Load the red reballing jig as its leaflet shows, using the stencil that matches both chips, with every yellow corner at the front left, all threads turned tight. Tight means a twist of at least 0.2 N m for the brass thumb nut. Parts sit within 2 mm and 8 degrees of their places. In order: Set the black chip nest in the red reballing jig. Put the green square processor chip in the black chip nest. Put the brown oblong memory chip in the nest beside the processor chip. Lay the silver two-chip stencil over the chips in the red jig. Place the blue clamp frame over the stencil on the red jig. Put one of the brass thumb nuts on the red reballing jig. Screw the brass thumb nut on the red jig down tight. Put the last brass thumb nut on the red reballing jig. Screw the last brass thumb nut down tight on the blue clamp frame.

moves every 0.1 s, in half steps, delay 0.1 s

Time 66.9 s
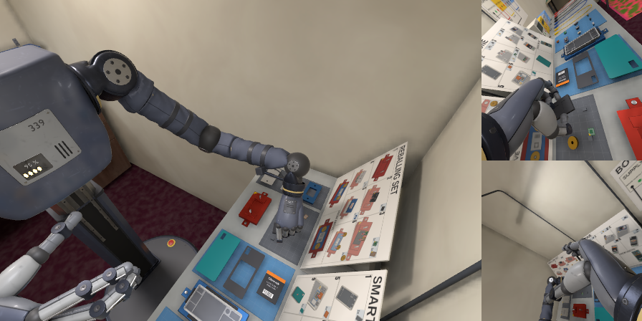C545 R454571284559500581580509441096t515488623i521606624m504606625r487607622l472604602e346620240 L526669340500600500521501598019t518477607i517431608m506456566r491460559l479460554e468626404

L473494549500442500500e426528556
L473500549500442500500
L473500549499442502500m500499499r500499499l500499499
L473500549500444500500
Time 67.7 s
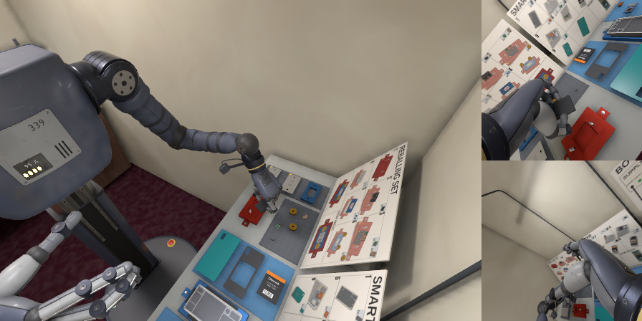C545 R454571284559500581580509441096t515488623i521606624m504606625r487607622l472604602e346620240 L514667362500600499437501578019t517477607i517431608m506455563r490458556l478459551e435637421

L473532545500446500500
L479550534502458501500
L488562521502474501500e458504490
L496558509502488501500e484496513
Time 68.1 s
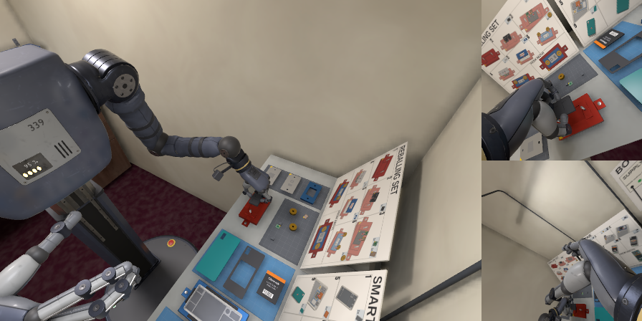C545 R453571284559500581580509441096t515488623i521606624m504606625r487607622l472604602e346620240 L509673371500600499412501548019t517477607i517431608m506455563r490457556l478458551e417641416

L499546502e496496512
L500530500501498498500e496500502
L500518500
L498508499
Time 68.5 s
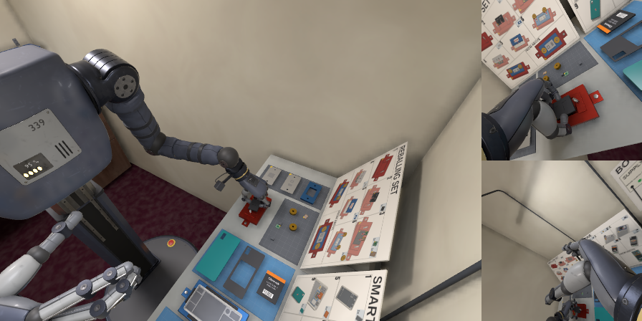C545 R454571284559500581580509441096t515488623i521606624m504606625r487607622l472604602e346620240 L508683373500600499409501543019t517477607i517431608m506455563r490457556l478458551e415640418

hold
hold
hold
hold
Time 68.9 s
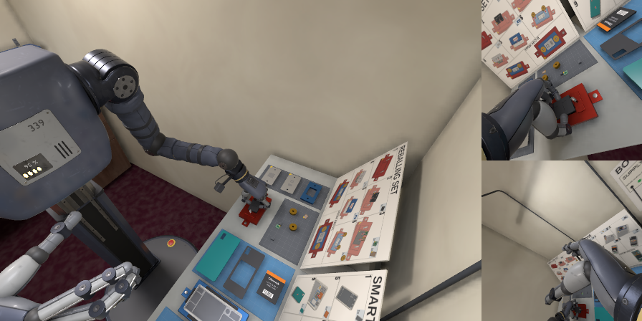C545 R454571284559500581580509441096t515488623i521606624m504606625r487607622l472604602e346620240 L508684373501600500409501542019t517477607i517431608m506455563r490457556l478458551e414640418

hold
L503502500498510513500
L504506501495520524500
L503506502494514518500
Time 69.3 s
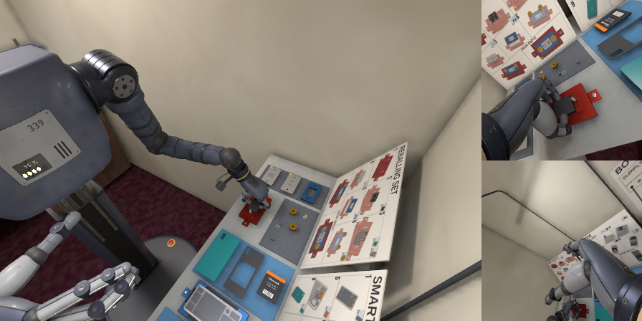C545 R453571283559500581580509441096t515488623i521606624m504606625r487607622l472604602e346620240 L508685372494600499412496547019t517477607i517431608m506455563r490457556l478458551e417640419

L502506501
hold
hold
hold
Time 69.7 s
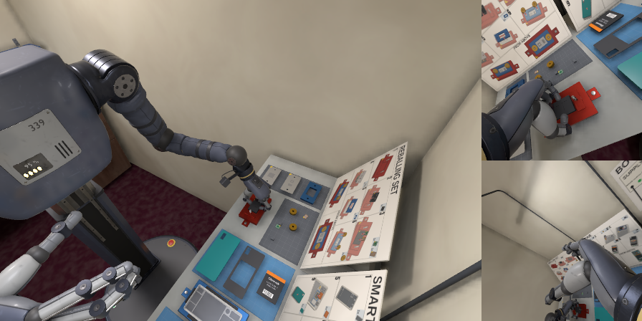C545 R454571284559500581580509441096t515488623i521606624m504606625r487607622l472604602e346620240 L508686373489599497414492551019t517477607i517431608m506455563r490457556l478458551e422639422

hold
hold
L499500502
hold
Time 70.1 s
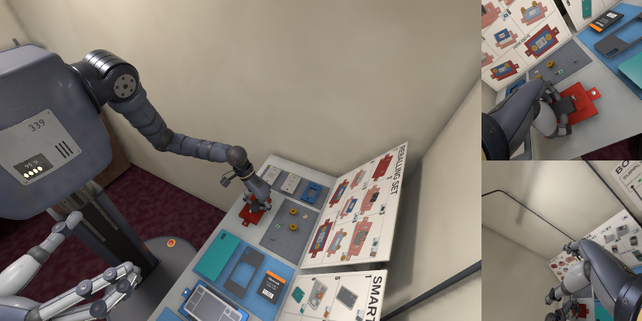C545 R454571284559500581580509441096t515488623i521606624m504606625r487607622l472604602e346620240 L508686373489599497414492551019t517477607i517431608m506455563r490457556l478458551e422639421

hold
Lt500497499i500504499
Lt500499500i500501500
Lt500501500i500499500
Lt500502500i500498500
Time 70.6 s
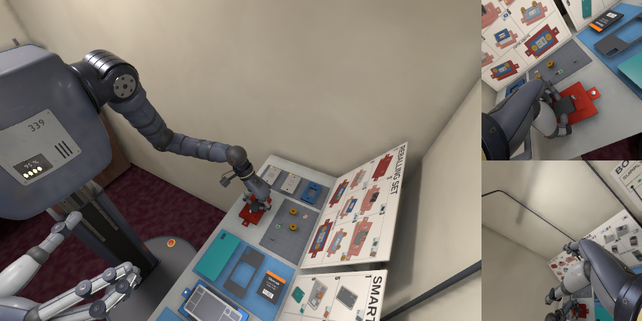C545 R454571284559500581580509441096t515488623i521606624m504606625r487607622l472604602e346620240 L508686373489599497414492551019t517477607i517431608m506455563r490457556l478458551e422639422

Lt500504500i500496500
hold
hold
Li499498500
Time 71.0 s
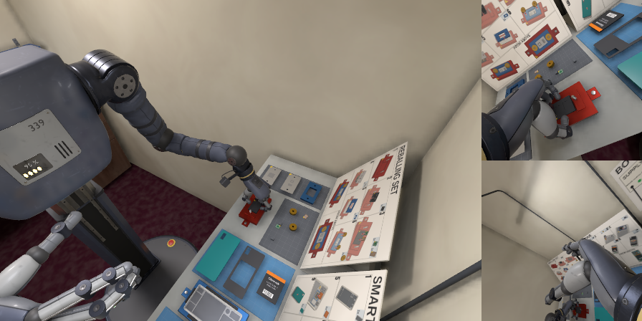C545 R454571284559500581580509441096t515488623i521606624m504606625r487607622l472604602e346620240 L508686373489599497414492551025t517481607i517427608m506455563r490457556l478458551e422639422

hold
hold
Li500499500
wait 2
L502492497
L506482492501500498500t500496499i500504500m500501511r500503510l501502509
L518480478501502496500t500495499i500505500
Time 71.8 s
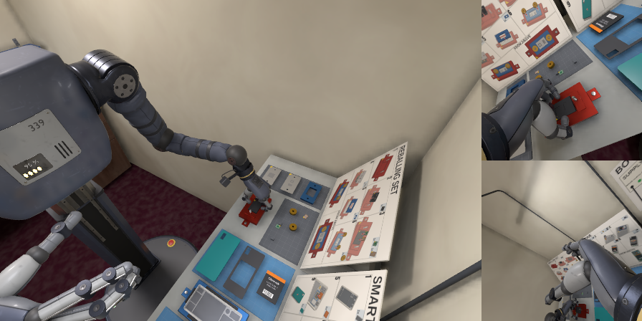C545 R454571284559500581580509441096t515488623i521606624m504606625r487607622l472604602e346620240 L508685372489599497414492551026t517481607i516425608m506455563r490457556l478459551e422639422

L531484466502502494500i501505500
L544490452503502492500i501505500m500500503
L550496443501502491500
L549500444501502491500t500498500
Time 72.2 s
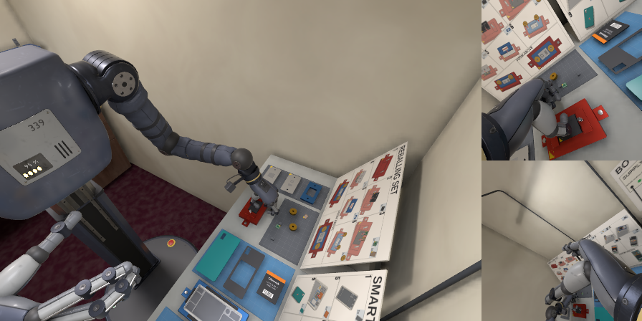C545 R454571284559500581580509441096t515488623i521606624m504606625r487607622l472604602e346620240 L516682364494600499415495552017t517476606i517432608m506456574r490460566l479461560e428640417

L542502451501502491500t501497500i500501500
L532502462500500493500t501497500
L524502473499500494500t500500499i500502499l500500499
L516506484t500498499i501504498m500500498r500500498l500500498
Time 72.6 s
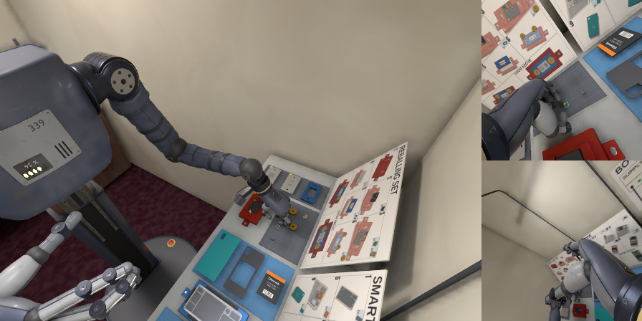C545 R454571284559500581580509441096t515488623i521606624m504606625r487607622l472604602e346620240 L525682354499600499415500552013t518473606i518434608m506457574r490460566l479461560e436641408

L507508493t499500500i500501500m500499500r500500501l500501500
Lt500497500i500502500m500500499r500500499l500500499
Lt500500501i499498501m500500501r500500501l500500501
hold
Lm500500501
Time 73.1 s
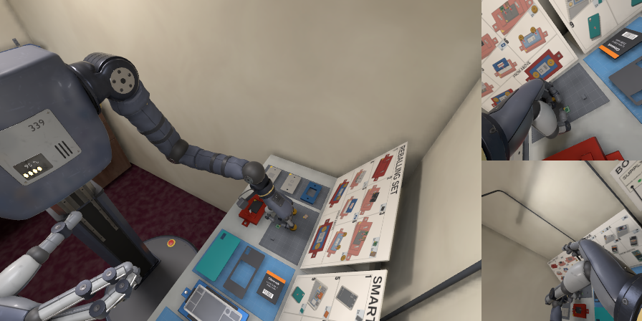C545 R454571284559500581580509441096t515488623i521606624m504606625r487607622l472604602e346620240 L527683353500600499415500553011t517472606i518435607m506456573r490460565l479461559e438641406

hold
hold
L500508500
L500514500
L498518499
